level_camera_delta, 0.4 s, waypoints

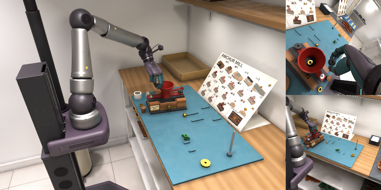R 50 564 1049, 1 100 1, 51 0 -86, 22, tips 15 27 124, 24 64 125, 6 64 125, -10 43 56, -22 41 51. Base. Camera 748, -3 51 86, 100 5 0

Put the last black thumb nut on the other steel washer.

R462550537499518501485t501512497i499494499m500494498r500500500l500500500 B500500500
